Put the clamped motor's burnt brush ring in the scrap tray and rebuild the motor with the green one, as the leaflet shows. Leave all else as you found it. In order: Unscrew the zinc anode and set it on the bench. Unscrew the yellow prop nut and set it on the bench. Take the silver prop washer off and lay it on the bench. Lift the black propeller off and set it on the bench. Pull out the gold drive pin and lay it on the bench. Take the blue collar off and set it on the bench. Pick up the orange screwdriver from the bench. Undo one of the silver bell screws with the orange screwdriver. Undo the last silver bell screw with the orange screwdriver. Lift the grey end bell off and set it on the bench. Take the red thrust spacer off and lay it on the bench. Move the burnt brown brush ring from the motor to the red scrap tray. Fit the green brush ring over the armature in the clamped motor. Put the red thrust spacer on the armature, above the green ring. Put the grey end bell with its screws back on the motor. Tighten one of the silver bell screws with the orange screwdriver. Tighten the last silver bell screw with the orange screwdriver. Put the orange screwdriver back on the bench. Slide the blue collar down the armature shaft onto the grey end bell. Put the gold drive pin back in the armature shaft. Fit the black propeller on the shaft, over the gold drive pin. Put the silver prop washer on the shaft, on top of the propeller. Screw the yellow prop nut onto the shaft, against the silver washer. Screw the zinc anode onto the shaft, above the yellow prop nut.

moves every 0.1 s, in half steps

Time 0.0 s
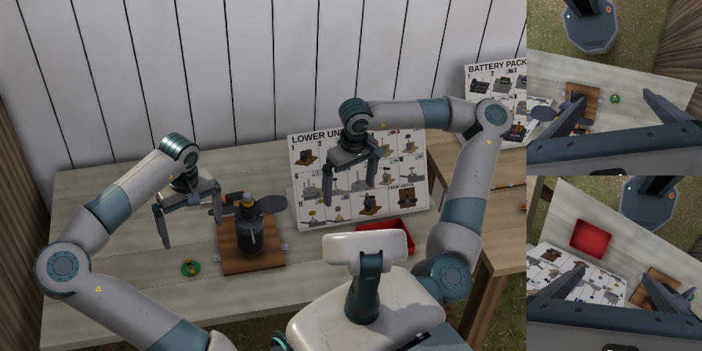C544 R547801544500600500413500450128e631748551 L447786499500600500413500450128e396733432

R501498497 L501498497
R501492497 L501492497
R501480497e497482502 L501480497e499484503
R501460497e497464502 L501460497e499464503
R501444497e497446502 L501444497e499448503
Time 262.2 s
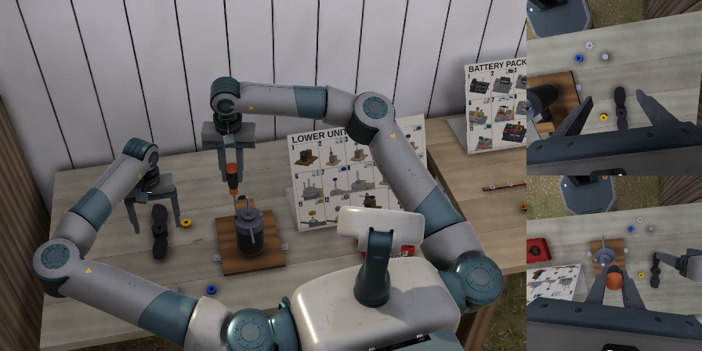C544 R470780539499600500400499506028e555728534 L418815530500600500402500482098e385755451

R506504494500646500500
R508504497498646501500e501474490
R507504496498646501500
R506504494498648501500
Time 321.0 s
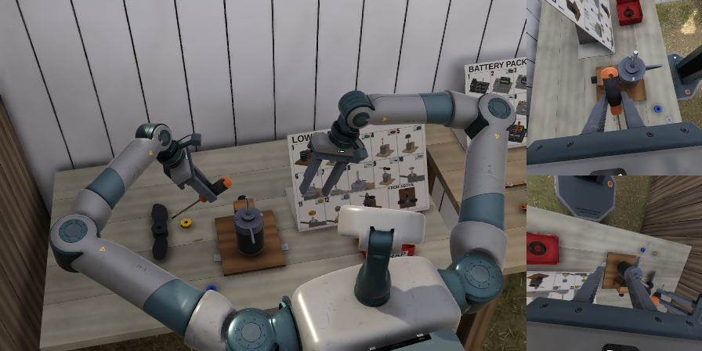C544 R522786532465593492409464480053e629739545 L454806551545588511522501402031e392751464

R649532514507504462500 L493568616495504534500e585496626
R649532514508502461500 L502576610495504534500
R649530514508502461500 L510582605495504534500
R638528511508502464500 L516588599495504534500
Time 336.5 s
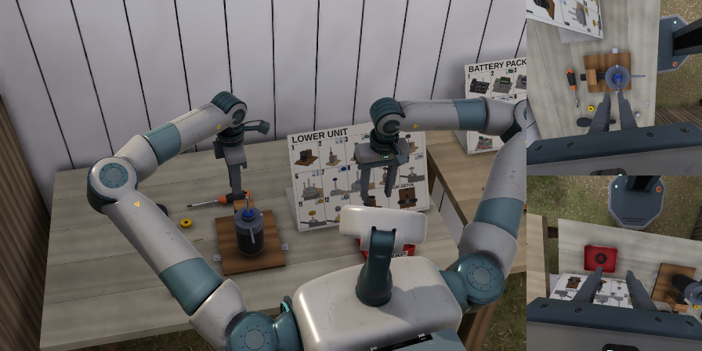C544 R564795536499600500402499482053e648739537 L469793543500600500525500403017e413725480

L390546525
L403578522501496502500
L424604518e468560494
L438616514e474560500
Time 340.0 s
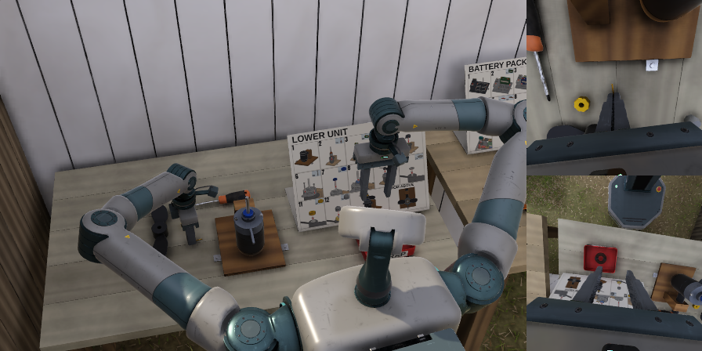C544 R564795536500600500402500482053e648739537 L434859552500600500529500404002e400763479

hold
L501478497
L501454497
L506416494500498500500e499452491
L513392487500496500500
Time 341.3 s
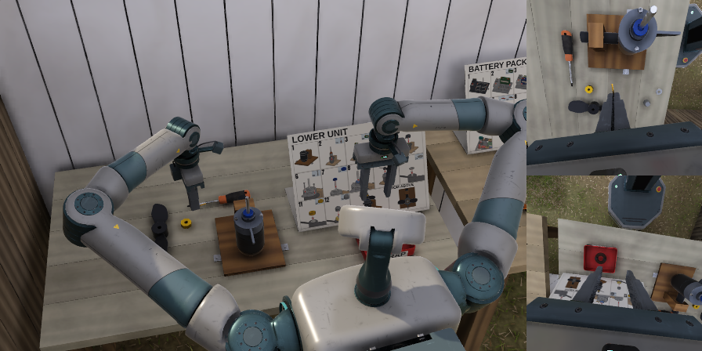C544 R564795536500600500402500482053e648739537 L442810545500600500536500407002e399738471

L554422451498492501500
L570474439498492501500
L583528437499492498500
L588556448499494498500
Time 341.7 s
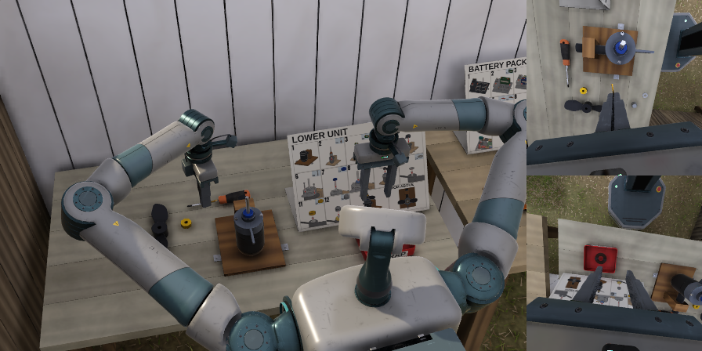C544 R564795536500600500402500482053e648739537 L451801537499600500540501408002e401731469

L585560477
L580550503
L566532517
L551520517e531504542
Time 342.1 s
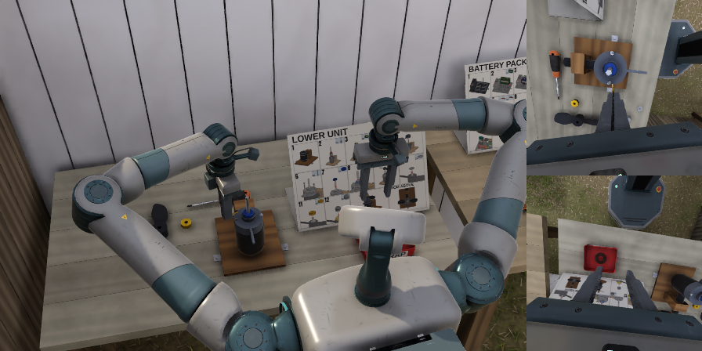C544 R564795536500600500402500482053e648739537 L466811535500600499542500409002e405734476

L530510509e521500525
L514502503
hold
hold
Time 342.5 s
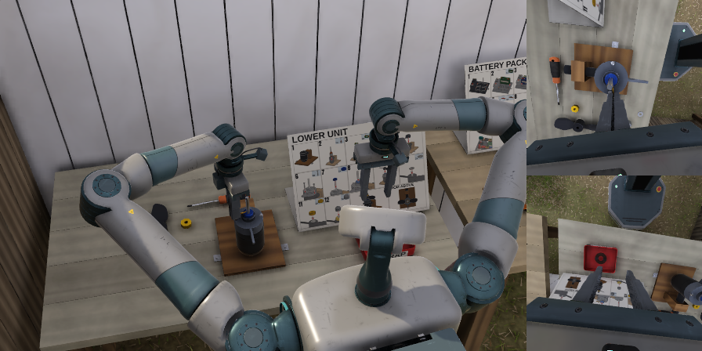C544 R564795536500600500402500482053e648739537 L470812536500600500542500409002e408733479

hold
hold
L499500498
L498500501
L501500502
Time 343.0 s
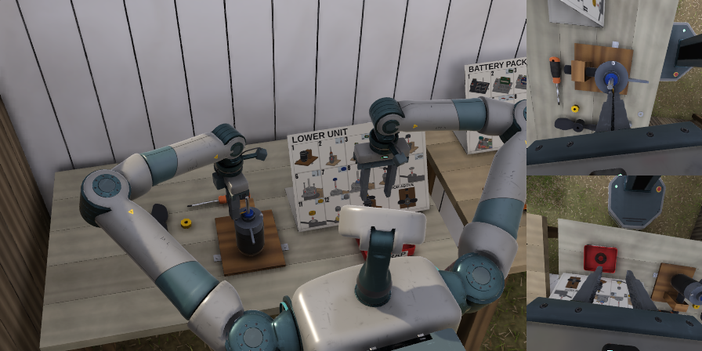C544 R564795536500600500402500482053e648739537 L470813537500600500542500409002e408733479

L504498502
L508498502
L508498502
hold
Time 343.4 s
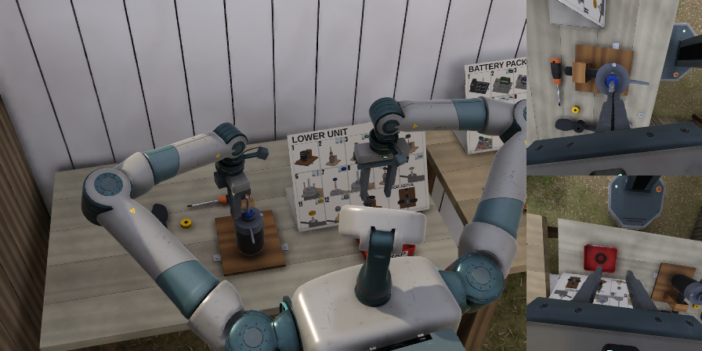C544 R564795536500600500402500482053e648739537 L471813537500600500542500409002e409733480

hold
hold
L510498501
L517498504
L523498507
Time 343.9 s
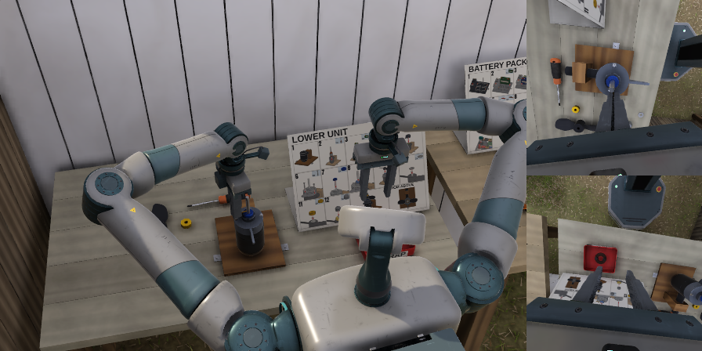C544 R563795536500600500402500482053e648739537 L471812537500600500542500409002e409733481

L524500508
L516498506
L508498502
L502498499
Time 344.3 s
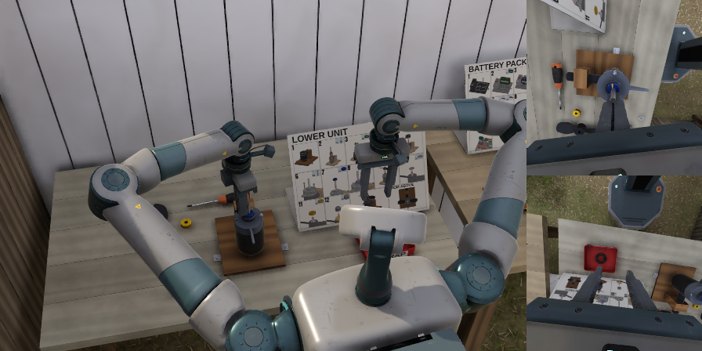C544 R564795536500600500402500482053e648739537 L475813539500600500542500409002e412733483

hold
hold
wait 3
L498498497
hold
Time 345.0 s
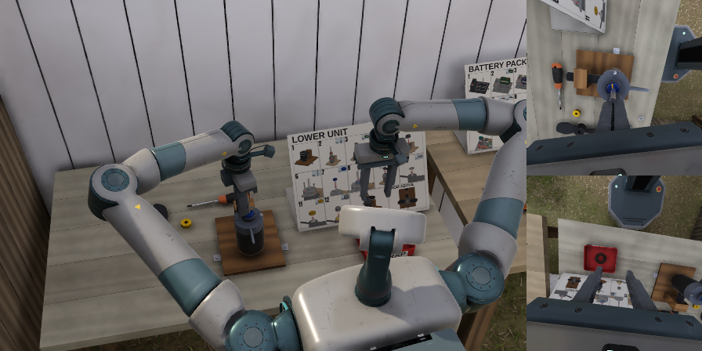C544 R564795536500600500402500482053e648739537 L475813539500600500542500409002e411733483

hold
hold
hold
L501498497500500500514
hold
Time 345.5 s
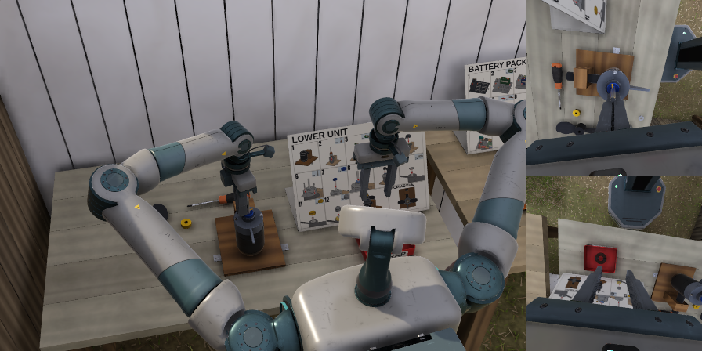C544 R564795536500600500402500482053e648739537 L475813539500600500542500409011e411733483

hold
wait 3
L499488498
L499466498
L499440498
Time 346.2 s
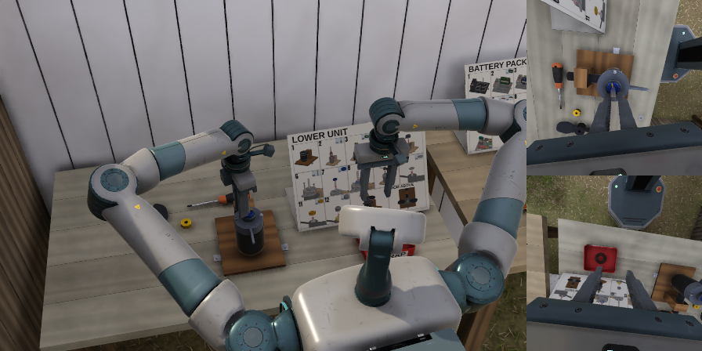C544 R564795536500600500402500482053e648739537 L474811539500600500542500409016e411732483

L501420497e509460487
L496412498503498501505
L490412499501496502500
L463430509500484500531
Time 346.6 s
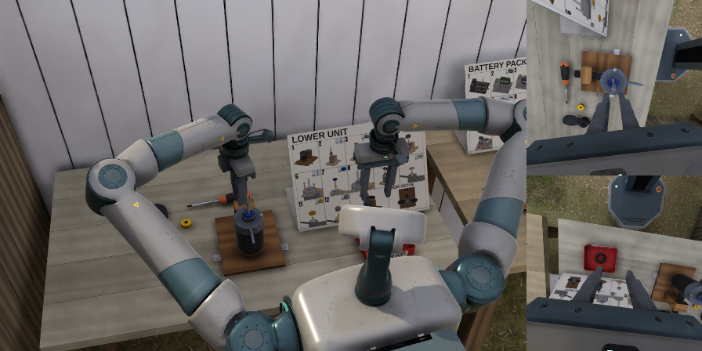C544 R564795536500600500402500482053e648739537 L474798539500600500542500409021e412726480

L429460522500468500500
L399498531500452500511
L386532537500444500500
L388558536500440500500e470536486
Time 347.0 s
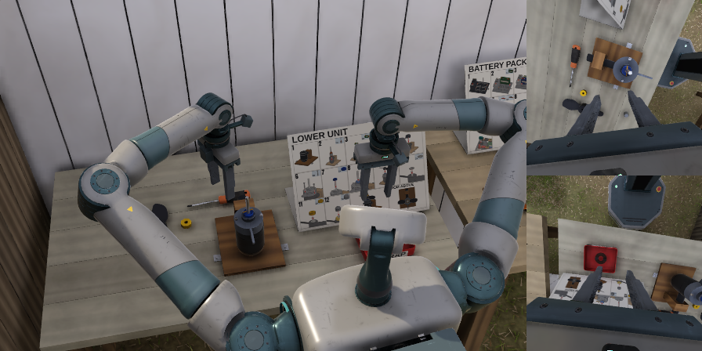C544 R564795536499600500402500482053e648739537 L460794544500600500562500421062e408726476

L396578534500440500500e473542491
L402588532501442502500e475544495
L407594529501442502500
L407596529501442502500
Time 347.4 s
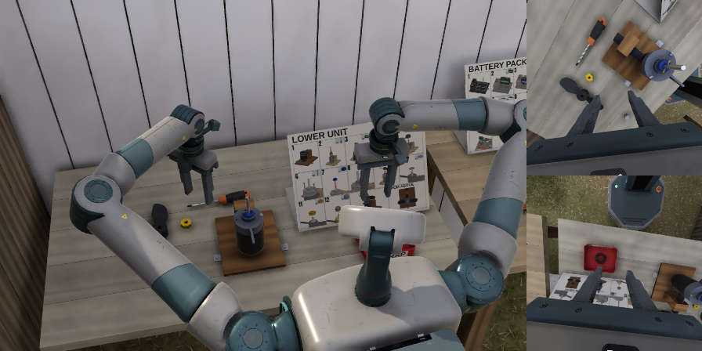C544 R564795536499600500402500482053e648739537 L443808550500600499585499447062e404734474

L407596529501442502500
L407596529501442502500
L408596530503442501500
L408596530503442501500
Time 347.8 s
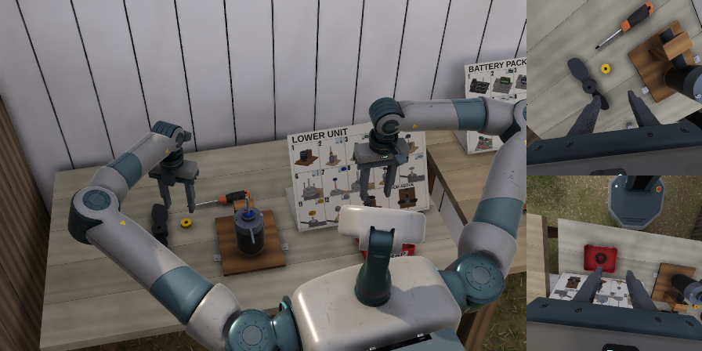C544 R564795536500600500402500482053e648739537 L430823554500600499597500474062e401743475

L408594530503444501500e500552519
L416586528501448502500
L427576523501454502500
L447554517501466502500
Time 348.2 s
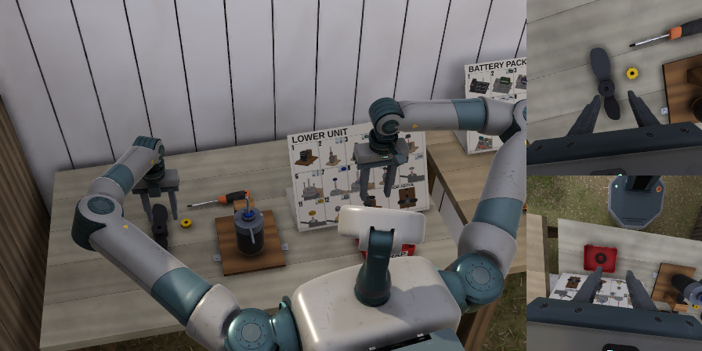C544 R564795536500600500402500482053e648739537 L413840560501600499600500509062e401751478

L470530509501480502500
hold
L499500498
hold
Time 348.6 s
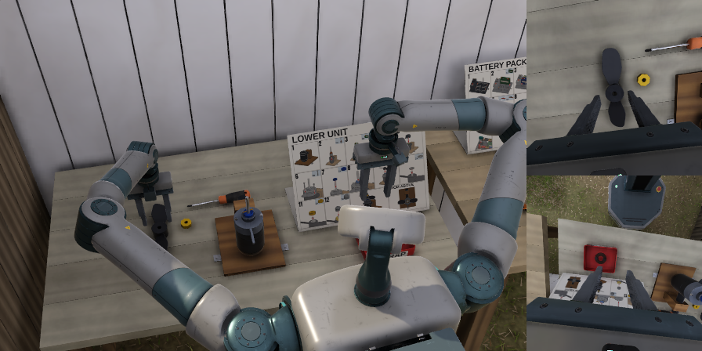C544 R564795536500600500402500482053e648739537 L409844561500600500598500518062e401754479

hold
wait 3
L504496500
hold
hold
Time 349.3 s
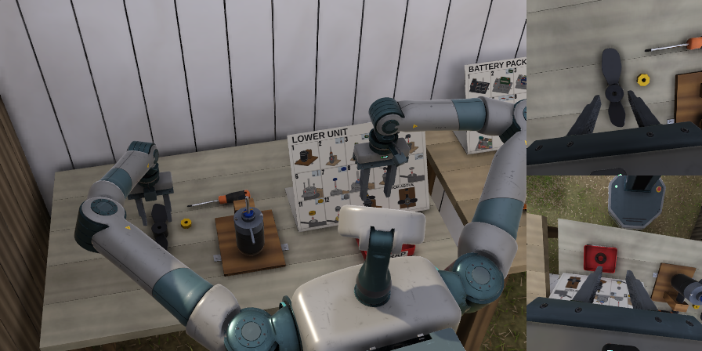C544 R564795536500600500402500482053e648739537 L409844561500600500598500518062e401754479

hold
hold
L501512497
L500528496502502499500
L500540496
